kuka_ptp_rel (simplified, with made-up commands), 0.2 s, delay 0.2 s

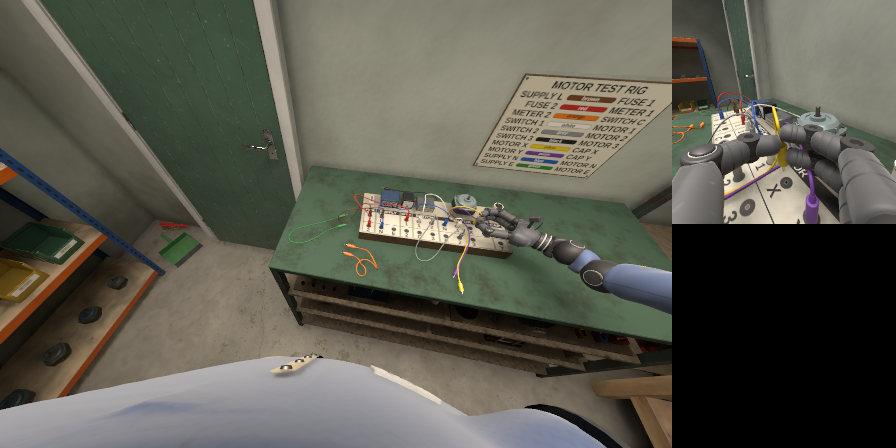R joints 79 73 -126 96 31 37 171, 749 -403 117, 50 85 -13, 85 -52 -12, 1, tips 0 -15 159, 15 4 160, -15 13 161. Torso joints 784. Base. Camera 129 5 753, 60 12 -79, 19 -98 -1

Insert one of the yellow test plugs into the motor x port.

PTP_REL {A1 -0.02, A2 -0.04, A3 -0.07, A4 -0.06, A5 0.10, A6 0.01, A7 0.04}
GRIP(0.0)
